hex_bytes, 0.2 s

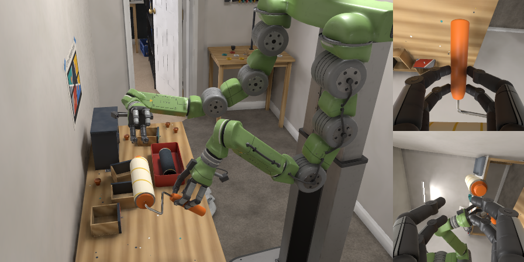R -170 581 1070, 24 -1 -97, -13 99 -4, 42, tips 18 -29 146, 18 29 147, -18 28 147, -18 -28 146. L -35 723 900, -53 84 -12, 22 0 -98, 21, tips 18 18 146, 18 -18 145, -18 -18 146, -18 19 146. Base. Camera 938, 1 48 88, 100 -1 0

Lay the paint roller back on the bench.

8067DC7558048096EEA998008008008008008008008008008008008008F96EC9548099B5839F35800800800800800800800800800800800800800800800
